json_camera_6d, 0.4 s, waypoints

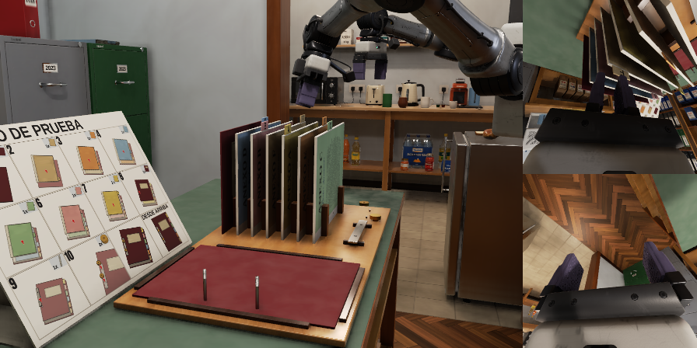R 342 -310 1580, 0 98 20, -76 13 -63, 94. L 109 -180 1236, -25 97 -1, 16 3 -99, 18. Base. Camera 340, 0 -98 -20
{"right": {"position": [0.342, -0.310, 1.580], "rotation": [0.646, 0.150, -0.748, -0.763, 0.129, -0.633], "gripper": 0.094}, "left": {"position": [0.109, -0.180, 1.236], "rotation": [0.955, 0.247, 0.166, 0.164, 0.028, -0.986], "gripper": 0.018}, "base": [0.000, 0.000, 0.000]}

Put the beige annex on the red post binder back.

{"right": {"position": [0.342, -0.310, 1.580], "rotation": [0.646, 0.150, -0.749, -0.763, 0.129, -0.633], "gripper": 0.094}, "left": {"position": [0.109, -0.172, 1.240], "rotation": [0.781, 0.306, 0.544, 0.565, 0.027, -0.825], "gripper": 0.018}, "base": [0.000, 0.000, 0.000]}
